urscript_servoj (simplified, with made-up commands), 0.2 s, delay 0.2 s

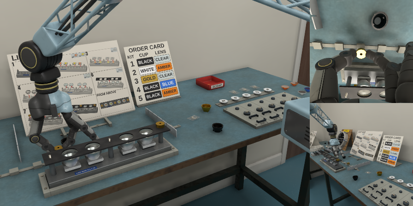R joints -64 62 -17 66 18 55 126, 548 701 852, 0 0 -100, 15 -99 0, 19, tips 0 -23 175, 30 110 169, 0 19 177, -30 111 168. Torso joints 524. Base. Camera -289 663 1308, 88 -28 -39, -32 -95 -4
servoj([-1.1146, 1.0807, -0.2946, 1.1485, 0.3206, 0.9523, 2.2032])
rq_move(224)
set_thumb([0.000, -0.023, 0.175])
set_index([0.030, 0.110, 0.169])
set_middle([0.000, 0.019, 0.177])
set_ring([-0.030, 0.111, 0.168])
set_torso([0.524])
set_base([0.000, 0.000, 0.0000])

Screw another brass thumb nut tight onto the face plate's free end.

servoj([-1.0900, 0.9895, -0.2371, 1.1590, 0.2436, 1.0181, 1.9442])
rq_move(249)
set_thumb([0.000, -0.004, 0.167])
set_index([0.030, 0.102, 0.173])
set_middle([0.000, -0.009, 0.164])
set_ring([-0.030, 0.108, 0.170])
set_base([0.000, 0.000, 0.0001])
